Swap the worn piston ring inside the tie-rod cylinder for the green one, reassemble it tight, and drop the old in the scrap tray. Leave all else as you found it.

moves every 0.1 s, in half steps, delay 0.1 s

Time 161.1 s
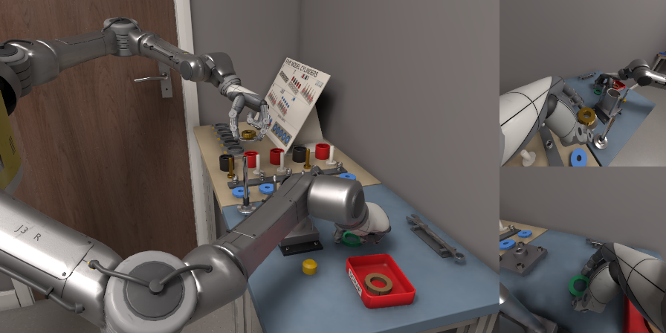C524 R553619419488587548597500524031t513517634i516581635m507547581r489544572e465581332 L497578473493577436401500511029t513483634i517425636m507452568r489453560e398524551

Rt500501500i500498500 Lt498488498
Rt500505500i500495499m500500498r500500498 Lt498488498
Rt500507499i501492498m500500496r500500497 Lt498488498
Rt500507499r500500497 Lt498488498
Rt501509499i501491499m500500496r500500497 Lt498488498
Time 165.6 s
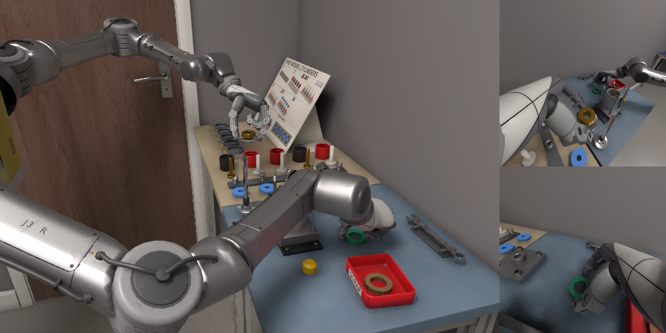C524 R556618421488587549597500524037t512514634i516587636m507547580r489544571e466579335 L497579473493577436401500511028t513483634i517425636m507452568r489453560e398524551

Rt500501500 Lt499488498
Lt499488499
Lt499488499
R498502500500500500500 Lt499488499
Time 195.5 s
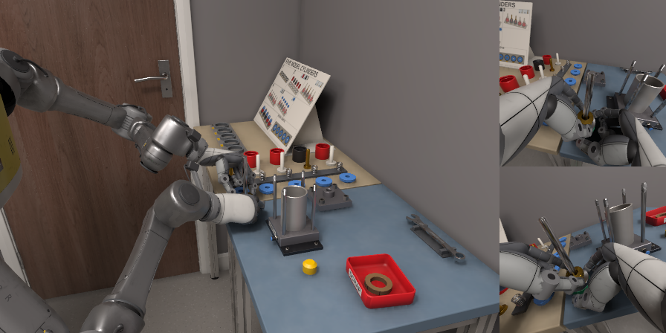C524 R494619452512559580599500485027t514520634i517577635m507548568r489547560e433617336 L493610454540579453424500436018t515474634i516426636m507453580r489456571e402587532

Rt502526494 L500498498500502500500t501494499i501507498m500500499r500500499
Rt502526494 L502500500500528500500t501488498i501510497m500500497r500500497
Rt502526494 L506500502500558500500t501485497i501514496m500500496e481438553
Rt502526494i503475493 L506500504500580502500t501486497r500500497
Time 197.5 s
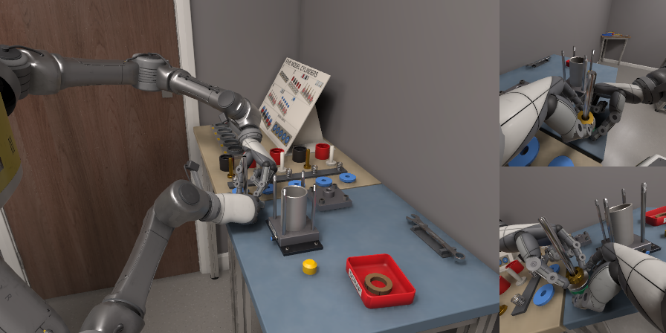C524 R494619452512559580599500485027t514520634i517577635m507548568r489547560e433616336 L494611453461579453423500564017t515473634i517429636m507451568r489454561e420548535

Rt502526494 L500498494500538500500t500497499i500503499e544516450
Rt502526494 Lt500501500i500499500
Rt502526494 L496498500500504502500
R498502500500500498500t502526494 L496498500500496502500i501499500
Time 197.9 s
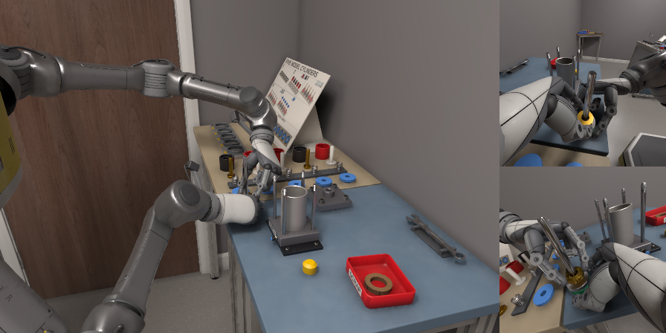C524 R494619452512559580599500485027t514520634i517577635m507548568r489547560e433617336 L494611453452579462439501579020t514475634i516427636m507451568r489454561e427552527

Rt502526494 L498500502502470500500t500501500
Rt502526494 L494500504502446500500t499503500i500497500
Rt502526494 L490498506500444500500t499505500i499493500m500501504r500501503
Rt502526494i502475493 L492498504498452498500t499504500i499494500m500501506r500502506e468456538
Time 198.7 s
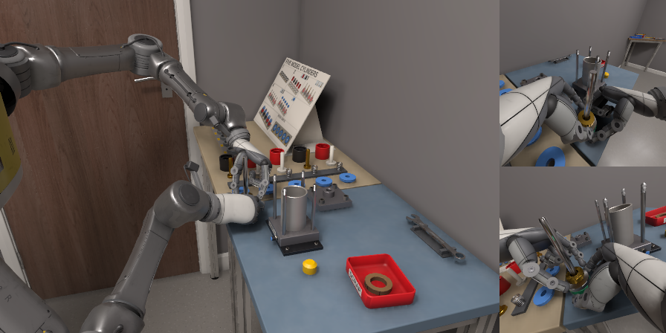C524 R494619452513558580599500485027t514520634i516577635m507548568r489547560e433617336 L495611454480579443406500534027t514479634i516420636m507452576r489457569e417536539

Rt502526494 L492498496500474500500m500500502r500500502e455590528
Rt502526494 L496500502500474498500m500500502
Rt502526494 L496500500498474498500m500500501
Rt502526494 L496500500498474498500
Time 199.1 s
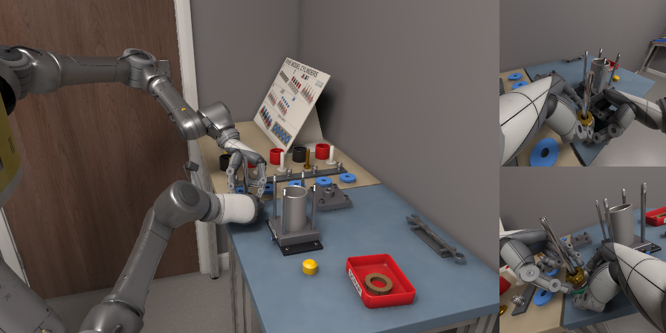C524 R494619452513558580599499485027t514520634i516577635m507548568r489547560e433617336 L494610454490579440401500515026t514478634i516420636m507453580r489456571e409547544

Rt502526494 L498500500500474500500
Rt502526494 L496500498500476500500
Rt502526494 L496500498500474498500
Rt502526494 L494502498500454500500
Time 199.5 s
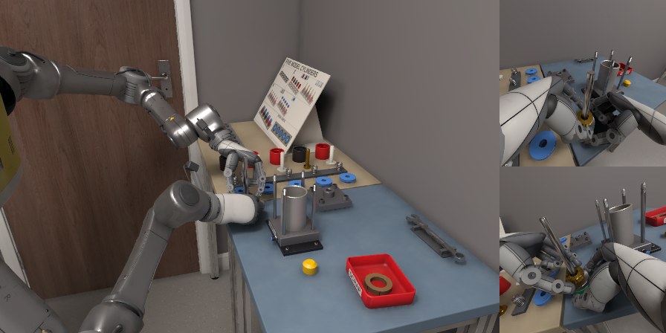C524 R494619452513558580599499485027t514520634i516577635m507548568r489547560e433617336 L493610454502579439400500497026t514478634i516420636m507453580r489456571e403560545

Rt502526494 L490502497500428500500e484608461
Rt502526494 L490500497500418498500e499606446
Rt502526494 L492498494500424498500t500499500i500501500e519586435
Rt502526494i504474492 L494498494500450500500t501495500i500505500
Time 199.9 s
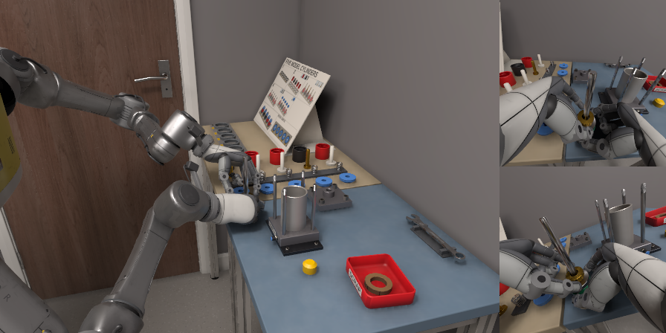C524 R494619452513558580599499485027t514520634i516577635m507548568r489547560e433617336 L493611454532579447414500449025t514478634i516420636m507453580r489456571e400580538

Rt502526494 L496500494502478500500t501494500i500506500
Rt501526494 Li500506500
Rt501526494 L500500498t501495500i500506500
Rt501526494 L500498500500498500500t500499500i500502500
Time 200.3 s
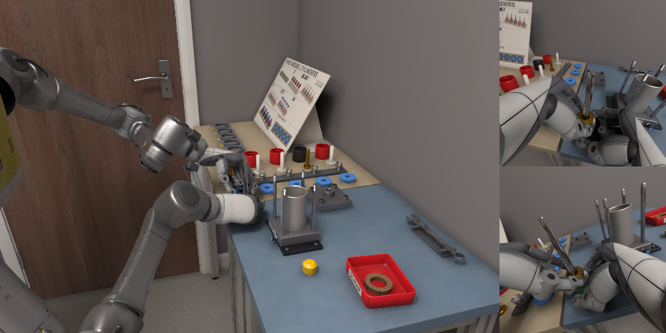C524 R494619452513558580599500485027t514520634i517577635m507548568r489547560e433617336 L493611454540579453423500436018t515473634i516425636m507453580r489456571e402587532

Rt501526494 Lt500494498i500506498m500500499r500500499
Rt501526494 L502500500500520500500t501489497i501510497m500500496r500500497
Rt501526494 L506500500502550500500t501486496i502513496
Rt501526494 L506500502502574500500t501487497i502512497r500500497e487414563
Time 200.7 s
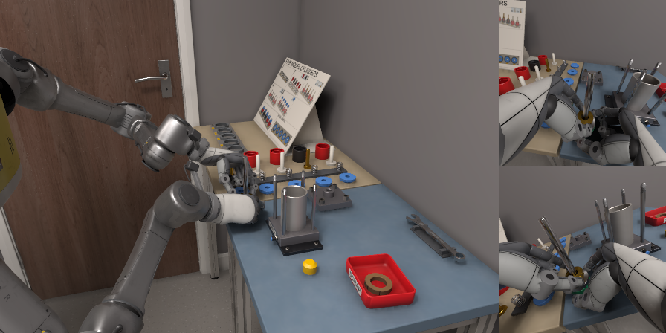C524 R494619452513558580599500485027t514520634i517577635m507548568r489547560e433617336 L493611453535579449417500444016t515473634i516427635m507453578r489456569e401586533

Rt501526494 L506500502500588502500t501487497m500500497r500500497
Rt501526494 L506498504498574500500t501487497m500500497r500500497
Rt501526494 L506496504498548500500t500488497m500500497r500500497
Rt502526494 L502496500498534500500t500488497m500500497r500499497
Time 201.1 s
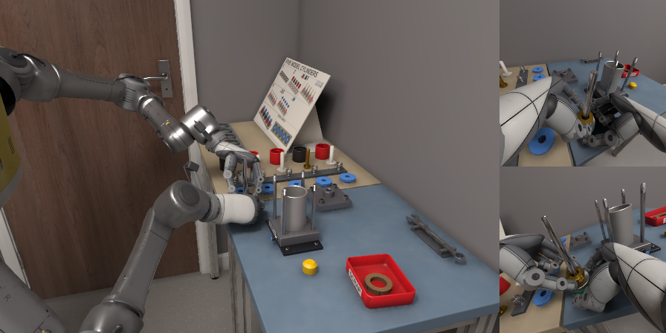C524 R494619452513558580599500484027t514520634i517577635m507548568r489547560e433617336 L494611453504579439400500494016t515472634i517428635m507453574r489456566e402566544

Rt502526494 L502498498498530500500t501487497m500500497r500499497
Rt502526494 L502498498500528500500t501487497m500500497r500499497
Rt502526494 L502498496502528500500t501487497m500500497
Rt502526494 L504498498502528500500t501487497m500499497r500499498
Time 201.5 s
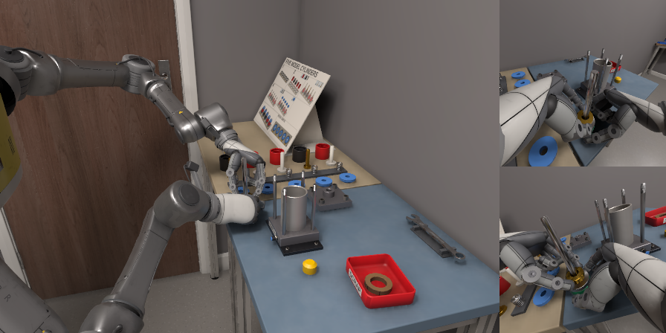C524 R494619452513558580599500484027t514520634i517577635m507548568r489547560e433617336 L494611453490579439401500517016t515472634i517427635m507453570r489455562e407551544

Rt502526494 L504498502502526500500t501487497e549416472
Rt502526494 L506498500502530500500t501488497r500498499
Rt502526494 L504498496502536500500t501487497
Rt502526494 L500498494500540502500t501487497
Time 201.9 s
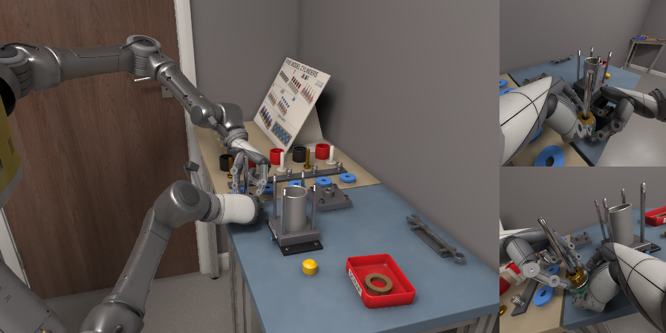C524 R494619452513558580599500484027t514520634i517577635m507548568r489547560e433617336 L494611454478579443407501537017t515473634i517428635m507452568r489454560e416537540

Rt502526494 L500496494500540502500t501487497
Rt502526494 L502496494500540500500t501486497
Rt502526494 L504498494500550500500t501486497e545538448
Rt502526494 L502498492500556500500t501487497
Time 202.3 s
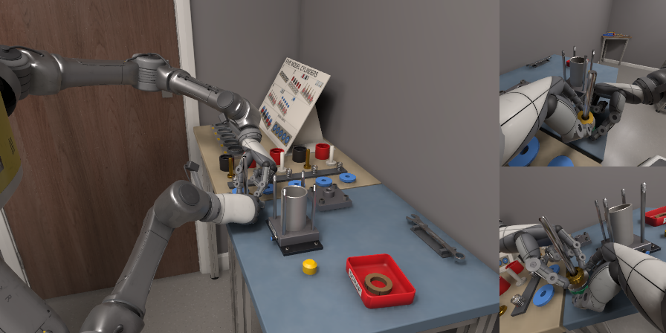C524 R494619452513559580599500484027t514520634i517577635m507548568r489547560e433617336 L494611453462579452422501563017t515473634i516428635m507452568r489453560e419548535

R498502500500500500500t502526494 L500496492500540500500t501487497
Rt502526494 Lt501487497
Rt502526494 Lt501487497
Rt502526494 Lt501486497
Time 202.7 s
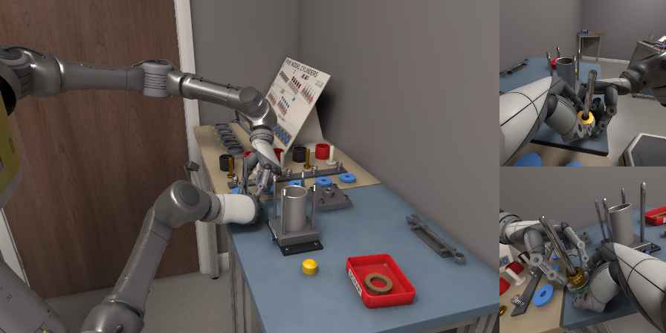C524 R494619452513558580599500484027t514520634i517577635m507548568r489547560e433617336 L494611453452579462439501579017t515473634i516428635m507452568r489453560e427552527

Rt502526494 Lt501486497
Rt502526494 L498498498t500493499i501505499
Rt502526494 L498498498500502500500t500501500i500501500
Rt502526494 Li500499500
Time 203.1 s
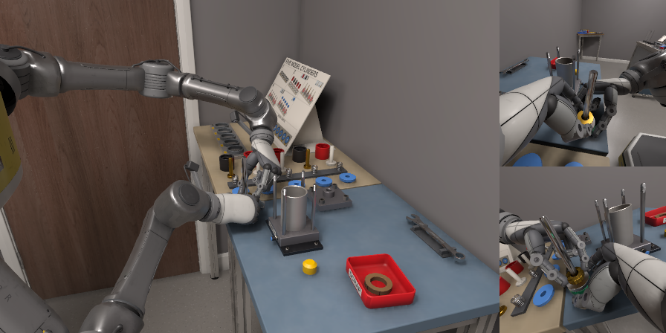C524 R494619452513558580599500484027t514520634i517577635m507548568r489547560e433617336 L494611453452579462439501579017t515473634i516428635m507452568r489453560e427552527

Rt502526494 L500498498500502500500t500501500
Rt502526494 L498500502500486500500i500499500
Rt502526494 L496500504502458500500t500501500i500499500
Rt502526494 L492500506500444500500t500503500i500496500
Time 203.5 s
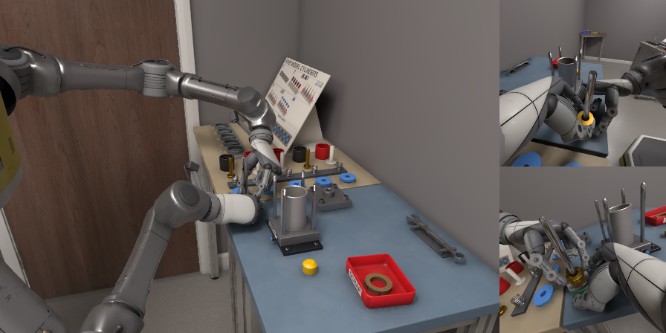C524 R494619452513558580599500484027t514520634i517577635m507548568r489547560e433617336 L495611453455579459433500574020t514476634i516427635m507452568r489453560e426552528

Rt502526494 L490498504498448500500e460462546
Rt502526494 L494498502500454500500i500496500m500500501r500501501
Rt502526494 L496498502502458498500m500501506r500502505
R498502498t502526494 L494500502500458498500i500498500m500502508r500503507
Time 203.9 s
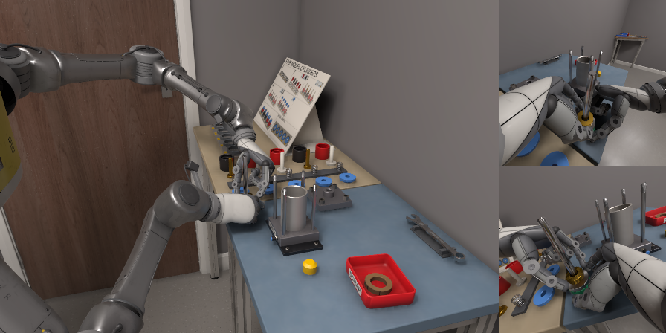C524 R494619452513558580599500484027t514520634i517577635m507548568r489547560e433617336 L495611453472579446411499545025t514478634i516422635m507452568r489454561e417543538

Rt502526494e500502502 L490500499498466500500m500502508r500503507e483486515
Rt502526494 L490496497498474500500m500500506r500501506e459566528
Rt502526494i502475493 L492500502500474498500m500499504
Rt502526494 L496500502500474498500m500499503
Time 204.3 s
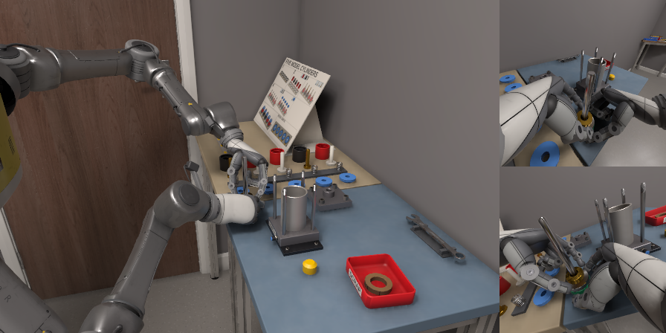C524 R494619452513558580599500484027t514520634i517577635m507548568r489547560e433617337 L494611453486579440403499523025t514479634i516421635m507454578r489457569e412541542

Rt502526494 L498500500498474498500r500500501
Rt502526494 L496500498498474498500
Rt502526494 L496500498500474500500
Rt502526494 L496500498500474500500
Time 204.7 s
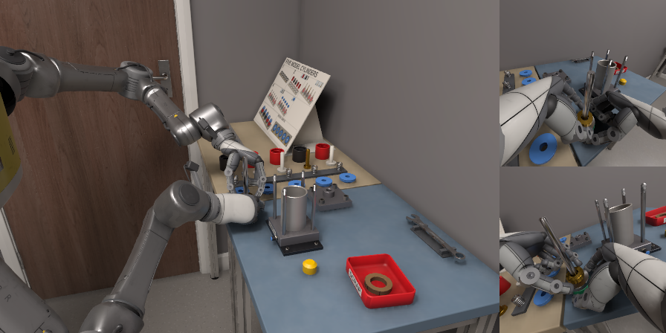C524 R494619452513558580599500484027t514520634i516577635m507548568r489547560e433617336 L493611454498579439400500504026t514479634i516421635m507453580r489456571e405557545

Rt502526494 L496500498500464500500
Rt502526494i504474493 L492502496500438500500
Rt502526494 L490502497500420498500e492612450
Rt502526494 L490498497500420498500e511594437
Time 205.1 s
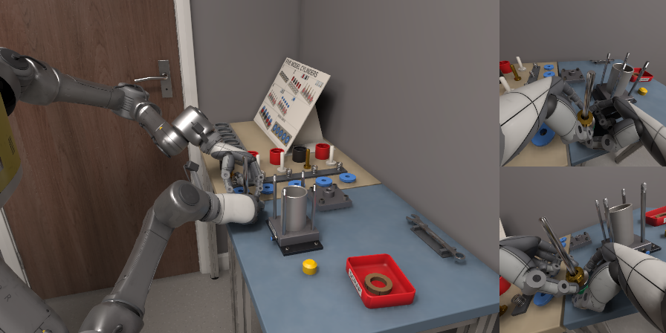C524 R494619452513558580599500484027t514520634i517577635m507548568r489547560e433617336 L493611454519579442405499468026t514479634i516421635m507453580r489456571e400573542

Rt502526494 L492498494500438498500t501497500i500502500e521566441
Rt502526494 L496500494502468500500t501495500i500504500
Rt502526494 L498500496502490500500t501495500
Rt502526494 L500500498t501495500i500504500
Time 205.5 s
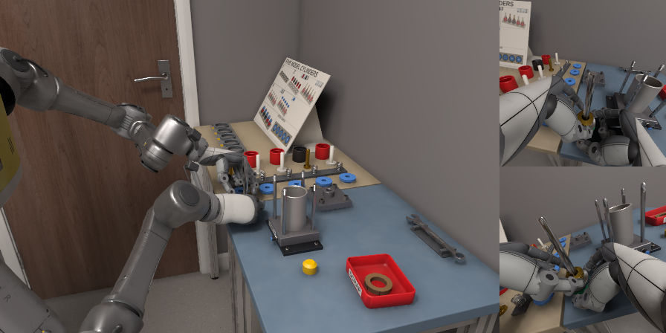C524 R494619452513558580599500484027t514520634i517577636m507548568r489547560e433617337 L493610454540578452423500436021t514476634i516423635m507453580r489456571e402587532

Rt502526494 L500500498502498500500t501496500i500504500
Rt502526494 Lt500501500i500504500
Rt502526494 L500500500500510500500i500504500
Rt502526494 L502500502500538502500t500496499i500502499
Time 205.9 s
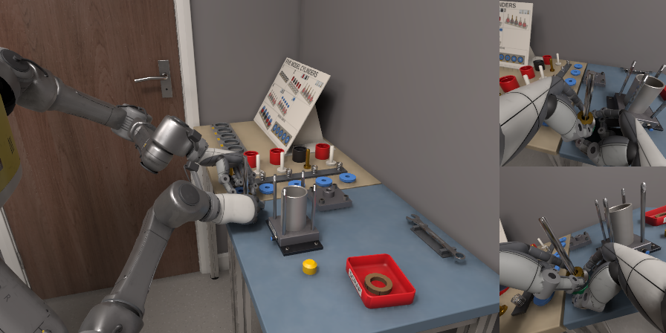C524 R494619452513558580599500484027t514520634i517577636m507548568r489547560e433617336 L493611454540579453423501436018t514474634i516426635m507453580r489456571e402587531

Rt502526494 L506500502500564502500t501489498i501506498m500500498r500500498
Rt502526494 L508498502500584500500t501485497i501511497m500500496r500500497e495398562
Rt502526494 L506496502498582500500t501486497i502512497r500500497e514380549
Rt502526494 L506494504498558500500t501488497m500500497r500500497
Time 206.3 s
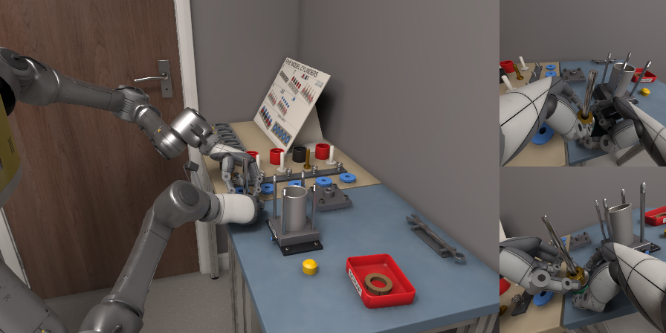C524 R494619452513558580599500484027t514520634i517577636m507548568r489547560e433617336 L494611453512580441402500480016t515472634i516427635m507453577r489456569e400574541

Rt502526494 L504494502498538498500t501488497m500500497r500500497
Rt502526494 L502494500500530498500t501488497m500500497r500500497
Rt502526494 L502496498500530500500t500488497m500500497r500500497
Rt502526494 L502496498500530500500t500488497m500500497r500499497
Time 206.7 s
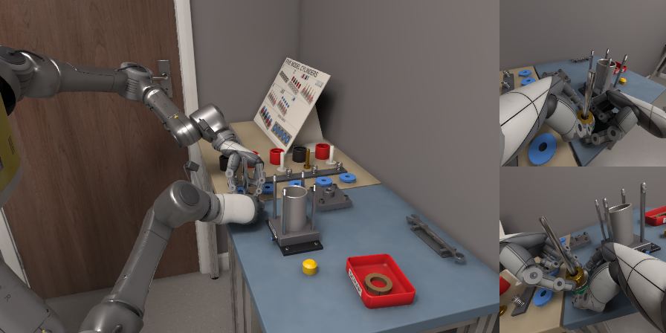C524 R494619452513558580599500484027t514520634i517577636m507548568r489547560e433617336 L494611453495579439400500509016t515472634i517427635m507453573r489456565e405557545

Rt502526494 L502496498500528500500t500488497m500500497r500499497
Rt502526494 L504496500502528500500t500488497m500500497e553406471
Rt502526494 L506496500502530500500t500488497m500500497r500499498
Rt502526494 L504494496502534500500t500488497m500499498
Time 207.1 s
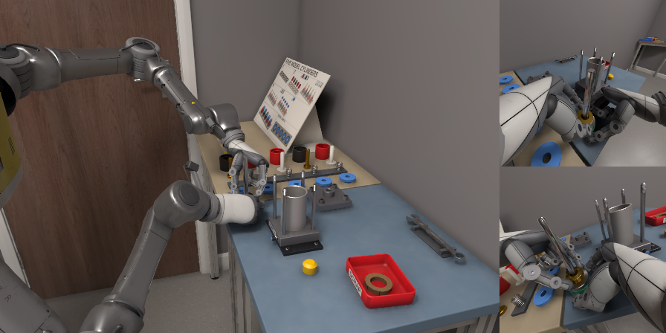C524 R494619452513558580599500484027t514520634i517578636m507548568r489547560e433617336 L494611454482579441405501530017t515473634i517428635m507453570r489455562e414539542

Rt502525494 L502494494502540502500t501486497r499499499
Rt502525494 L502494496500542502500t501486497m500499499r499499499
Rt502525494 L502496494500542500500t501486497
Rt502525494 L502496494500550500500t501487497
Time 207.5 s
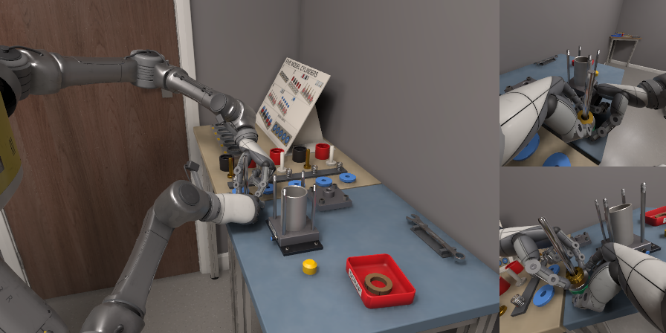C524 R494619452513559580599500484027t514520634i517578636m507548568r489547560e433617336 L494611453466579449417500556017t515473634i517428635m507452568r489454560e418546537

Rt502525494 L502496492500558500500t501489498i501509498e559532431
Rt502525494 L502496494500542502500t500496499i500503499e545516444
Rt502525494 Lt500501500i500499500
Rt502525494 L496496498502506500500
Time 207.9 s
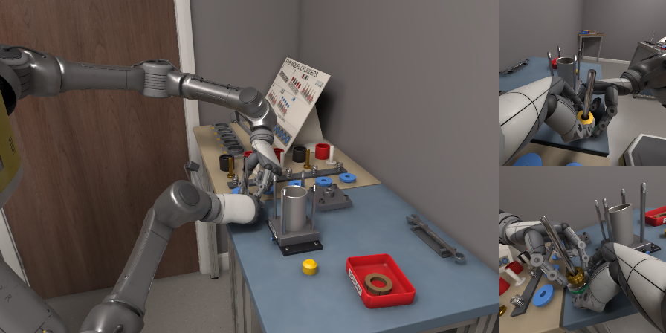C524 R494619452513558580599500484027t514520634i517578636m507548568r489547560e432617336 L495611453452579462439501579018t515474634i516428635m507452568r488454560e427552527

Rt502525494 L496496500500500500500
Rt502525494 L496500502500476500500t500501500i500499500
Rt502525494 L494500504502448500500t500502500i500497500
Rt502525494 L492500506500444500500t499503500
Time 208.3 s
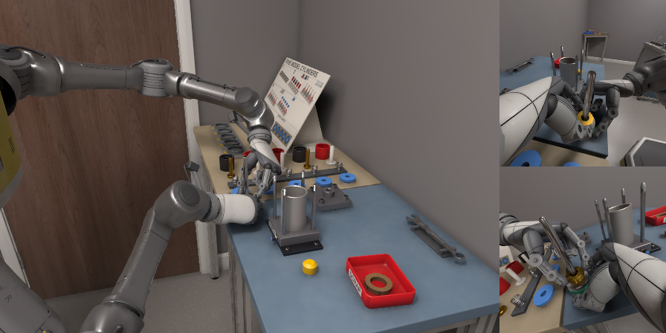C524 R494619452513558580599500484027t514520634i517578636m507548568r489547560e432617336 L495611453456579457430500571021t514476634i516426635m507452568r488454560e425552529

Rt502525494 L492498504498452500500m500500501r500500501e466460540
Rt502525494 L494500502500456500500t500501500i500498500m500501506r500502505
Rt502525494 L494500502502456500500i500498501m500502508r501503507
Rt502525494 L492500502500460500500i500498501m499502508r501503507e494434508
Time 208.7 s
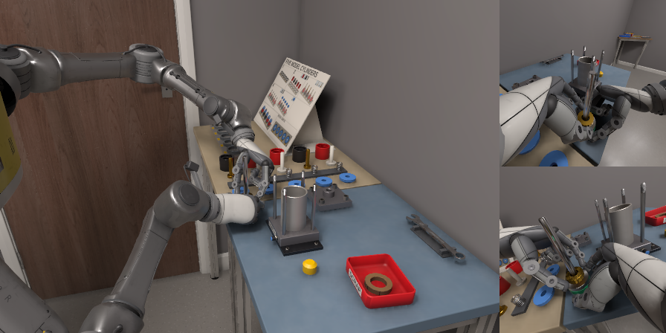C524 R494619452513558580599500484027t514520634i517578636m507548568r489547560e433617336 L495611454474579445409499542025t514478634i516423635m507452571r489455563e417542538

Rt502525494e502500502 L490498499498470500500i500498500m499500506r501501506e479502517
Rt502525494 L490498495498476498500m499499504r500500504e461570526
Rt502525494i502473492 L494500498498474498500m500500503e459590522
Rt502525494 L496500500498474498500m500500502
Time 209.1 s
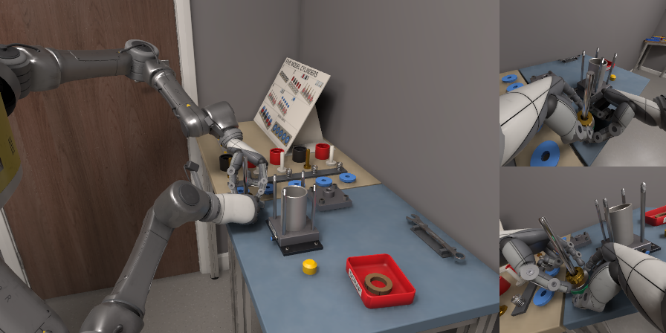C524 R494619452513558580599500484027t514520634i517578636m507548568r489547560e433617336 L494610453487579440402500521025t514478634i516420635m506453579r489457570e412541542

Rt503525494i503474492 L496502500500474500500r500500501
Rt502525494 L496502500500474500500
Rt502525494 L496500500500474498500
Rt502525494 L496500498500474498500
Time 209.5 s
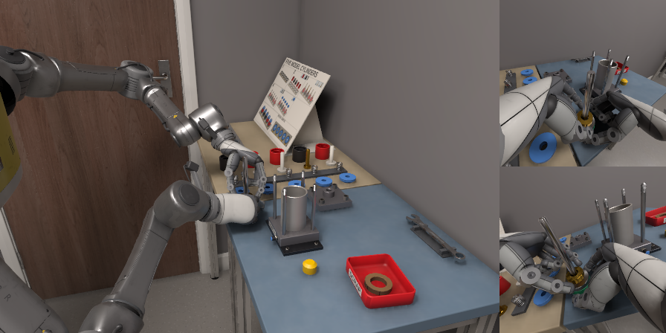C524 R494619452513558580599500484027t514520634i517578636m507548568r489547560e433617336 L494611454499579439400500502025t514478634i516420635m507453580r489457571e405556545

Rt502525494 L494502496500458500500
Rt502525494 L490502497500430500500e482606465
Rt502526494 L490498497500418498500e497608448
Rt502526494 L492496494500424498500i500499500e517590437
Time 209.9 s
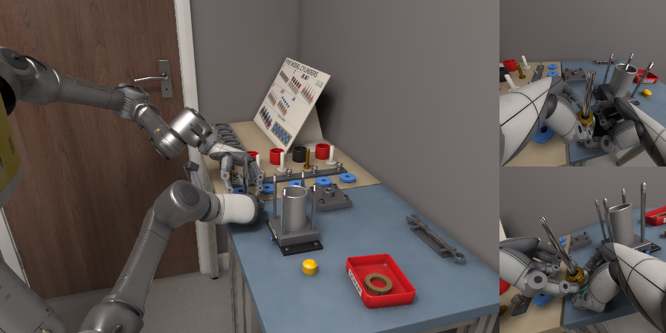C524 R494619452513558580599500484027t514520634i517578636m507548568r489547560e433617336 L493611454522579443407500463025t514478634i516420635m506453580r489457571e400573542

Rt502525494 L494498494500446500500t501496500i500503500e521558449
Rt502525494 L496500494502476500500t501495500i500504500
Rt502526494 L498502496502494500500
Rt502526494 Lt501496500i500504500
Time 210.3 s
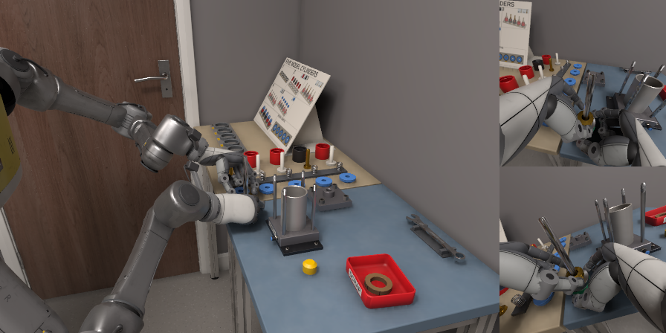C524 R494619452513558580599500484027t514520634i517577636m507548568r489547560e433617337 L493610454540578453423500436020t514474634i517422635m507453580r489457571e402586532

Rt502526494 L500500500500498500500t500501500i500504500
Rt502525494
Rt502525494 L500500500502518500500i500504500
Rt502526494 L504500500502546500500i499504500
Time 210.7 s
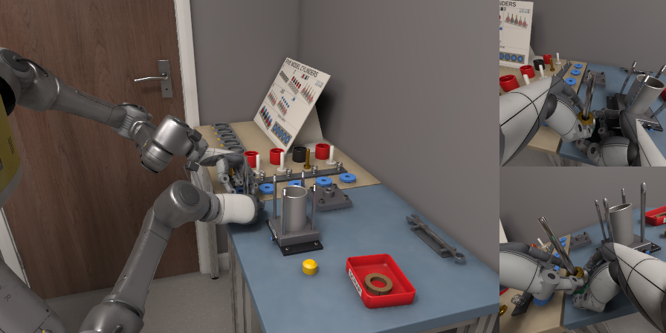C524 R494619452513558580599500484027t514520634i517577636m507548568r489547560e433617336 L493611454539578452423500436019t514475634i517426635m507453580r489457571e402587532

Rt502526494 L506500502500572502500t500496500i500502500e485420559
Rt502526494 L506500502500588502500t501491498i501507498m500500498r500500498
Rt502526494 L506494504498576500500t501487497i502511497m500500496r500500497e516382543
Rt502526494 L504490504498548498500t500488497i501512497r500500497
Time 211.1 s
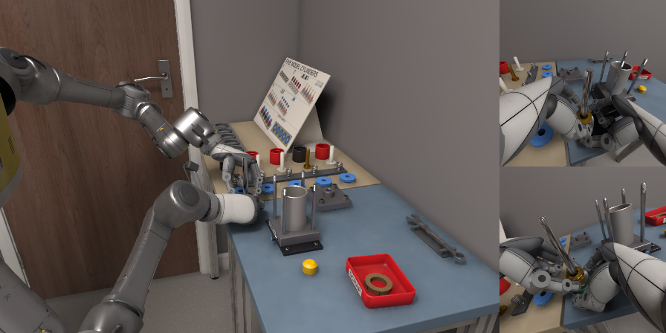C524 R494619452513558580599500484027t514520634i517577636m507548568r489547560e433617336 L494612453509580440401500484016t515473634i517427635m507453579r489457570e401572542

Rt502526494 L504490502498530498500t500488497i501512497m500500497r500500497
Rt503526494 L502492500498526500500t500488497m500500497r500500497
Rt502526494 L502492500500526500500t501488497m500500497r500500497
Rt503526494 L502494500500524500500t500488497m500500497r500500497
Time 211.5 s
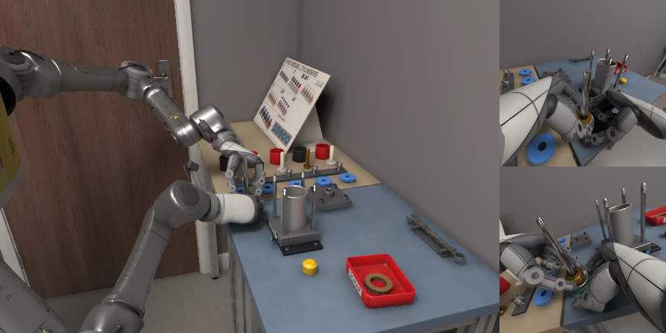C524 R494619452513558580599500484027t514520634i517577636m507548568r489547560e433617336 L494611453495579439400500508016t515472634i516428635m507453575r489457566e405556545

Rt503526494 L502494498500524500500t500488497m500500497r500499497
Rt503526494 L502494500500524500500t500488497m500500497r500499497
Rt503526494 L504494502502524500500t500488497m500500497r500499497e549412470
Rt503526494 L506494502504526500500t500488497m500499497r500499498
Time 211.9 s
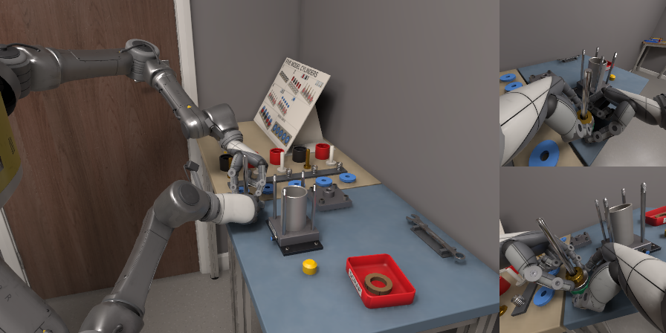C524 R494619452513558580599500484027t514520634i517578636m507548568r489547560e433617336 L494611454484578440403500526016t515473634i516428635m507453571r489456563e413540542

Rt503525494 L504494496502532500500t500487497
Rt503525494 L500494494500538500500t500486497r500498499
Rt503525494 L500494496500540500500t500486497m500499499
Rt503525494 L502492496500538500500t500486497
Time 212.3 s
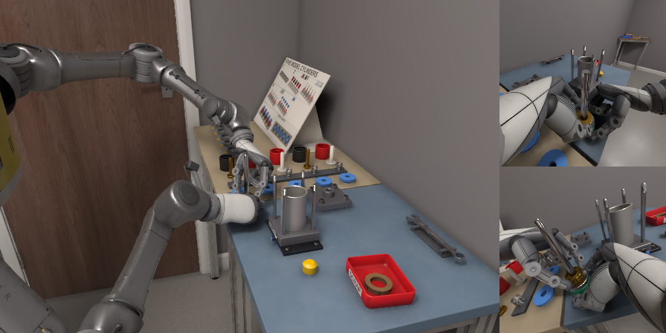C524 R494619452513558580599500484027t514520634i517578636m507548568r489547560e432616337 L494611453471579446412500548017t515474634i516429635m507452568r489454561e417542539

Rt503525494 L504494494502544500500t500486497
Rt503525494 L504494492502556500500t500486497e559536435
Rt503525494 L502494494500548502500t500486497e553522439
Rt502525494 L502494496500524502500t500486497
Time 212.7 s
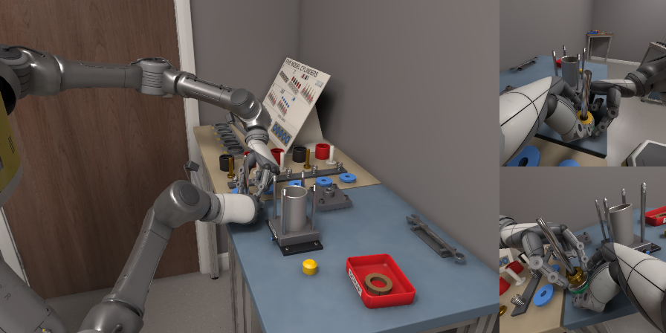C524 R494619452513558580599500484027t514520634i517578636m507548568r489547560e432617336 L494611453454579460434500575017t515474634i516429635m507451568r489453560e424551530

Rt502525494 Lt500486497
Rt502525494 L498492500500502500500t500486497
Rt502525494 Lt500486497
Rt502525494 Lt500487497i502509498
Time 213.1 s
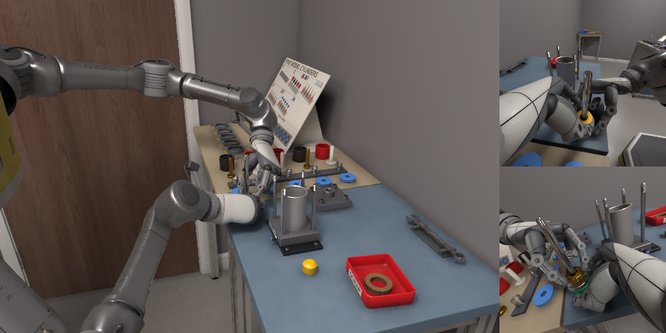C524 R494619452513558580599500484027t514520634i517578636m507548568r489547560e433617336 L494611453452579462439500579017t515474634i516429635m507451568r489453560e427552527

Rt502525494 L498494498t500494499i501505499
Rt502525494 L498496496500502500500t500501500i500501500
Rt502525494 Li499500500
Rt502525494 Lt500501500i500499500
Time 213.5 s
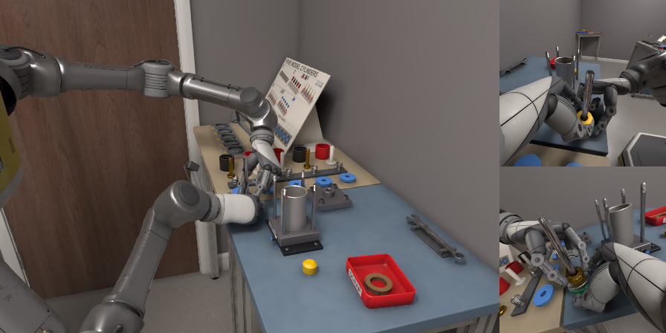C524 R494619452513558580599500484027t514520634i517578636m507548568r489547560e433617336 L494611452451579463439500580019t514475635i516428635m507451568r489453560e427552526

Rt502525494 L498498502500484500500i500499500
Rt502525494 L496498504502456500500t500501500i500498500
Rt502525494 L492498506500444500500t499504500i500495500m500500501r500501501e453468556
Rt502525494 L490498504498450498500t499504499i500494500m500501506r500502505e460460546
